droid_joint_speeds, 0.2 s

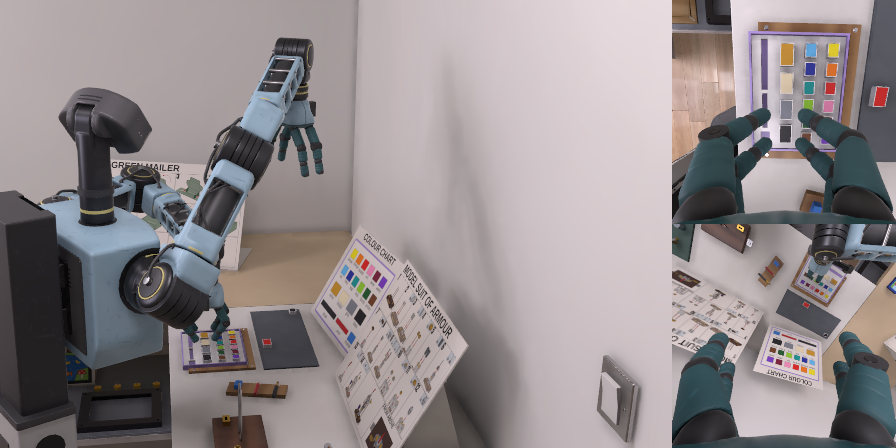R joints 142 -7 -125 33 -30 115 127, 472 -33 464, 0 0 -100, 0 100 0, 112, tips 19 -66 131, 19 66 131, -19 66 131, -19 -66 131. L joints 93 32 -103 129 80 -93 -110, 337 106 69, 11 21 -97, 89 -46 0, 27, tips 19 22 131, 19 -22 131, -19 -21 131, -19 21 131. Torso joints 645. Base. Camera -627 -1516 931, 60 73 -31, 78 -63 2

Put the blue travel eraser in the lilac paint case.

[0.23, 0.41, 0.07, 0.97, 0.04, -0.43, 0.14, 0.14, 0.000, 0.060, 0.000, 0.000, -0.060, 0.000, 0.000, -0.060, 0.000, 0.000, 0.060, 0.000, 0.18, 0.26, 0.21, 0.09, 0.31, -0.12, -0.13, 0.75, 0.000, 0.000, 0.000, 0.000, 0.000, 0.000, 0.000, 0.000, 0.000, 0.000, 0.000, 0.000, 0.000, 0.000, 0.000, 0.00]
